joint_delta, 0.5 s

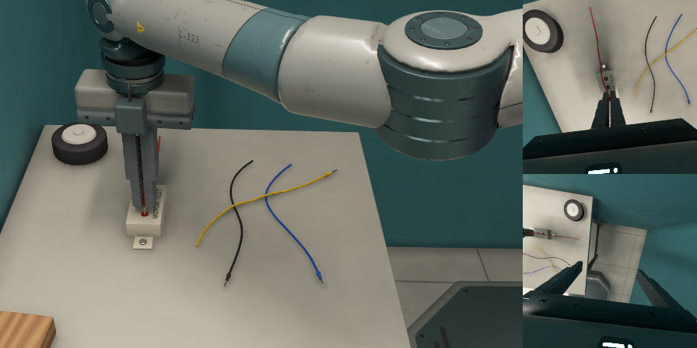R joints 86 22 -60 73 77 -116 46, 718 -176 251, 0 0 -100, 0 -100 0, 128. L joints 83 21 -88 62 84 -87 -53, 759 168 54, 0 0 -100, -100 7 0, 4. Torso joints 673. Camera 652 846 611, -5 -79 -61, -100 2 5

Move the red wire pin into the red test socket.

R500499499496499501498500 L486496499490492513495496
